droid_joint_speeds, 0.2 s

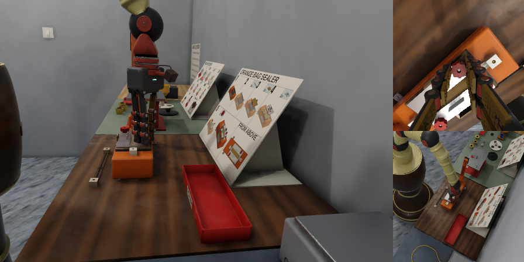R joints 28 22 41 91 0 26 -147, 492 -242 91, -1 0 -100, -88 -48 0, 23. Torso joints 259. Base. Camera 242 -908 312, 50 82 -28, 86 -51 5

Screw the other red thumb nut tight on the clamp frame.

[0.01, 0.00, 0.00, 0.00, 0.03, 0.01, 1.17, 0.87, 0.000, 0.000, 0.000, 0.00]
